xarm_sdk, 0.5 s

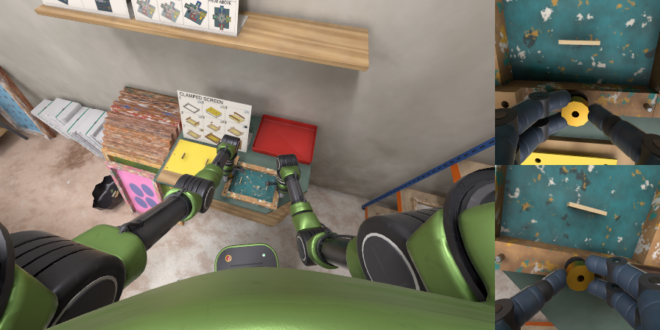R 442 -201 56, 20 0 -98, 98 -2 20, 14, tips 0 -16 144, 12 16 146, -12 14 146. L 537 55 56, 7 -2 -100, -91 41 -7, 15, tips 0 17 145, 12 -15 146, -12 -15 146. Base. Head -5 62. Camera 99 -7 986, 47 -4 -88, -8 -100 0
right.set_servo_cartesian([441.9, -200.9, 55.5, 168.4, -0.4, 89.0])
right.set_gripper_position(96)
right.move_thumb(0.0, -16.2, 144.4)
right.move_index(11.5, 15.7, 146.0)
right.move_middle(-11.5, 14.5, 146.0)
left.set_servo_cartesian([536.9, 55.3, 56.4, -176.1, 0.6, -114.2])
left.set_gripper_position(98)
left.move_thumb(0.0, 16.9, 144.5)
left.move_index(11.5, -14.8, 146.0)
left.move_middle(-11.5, -14.8, 146.1)
base.move(0.0, 0.0, 0.0)
head.move(-4.6, 61.8)

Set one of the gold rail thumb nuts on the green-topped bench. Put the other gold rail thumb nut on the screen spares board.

right.set_servo_cartesian([443.0, -203.1, 56.3, 168.8, 0.0, 156.3])
right.set_gripper_position(1)
right.move_thumb(0.0, 3.0, 135.7)
right.move_index(11.5, 1.3, 140.5)
right.move_middle(-11.5, -0.3, 140.3)
left.set_servo_cartesian([537.9, 52.9, 57.4, -176.0, -0.2, -46.5])
left.set_gripper_position(2)
left.move_thumb(0.0, -2.4, 136.0)
left.move_index(11.5, 0.5, 139.5)
left.move_middle(-11.5, 0.7, 139.5)
base.move(0.1, 0.1, 0.0)
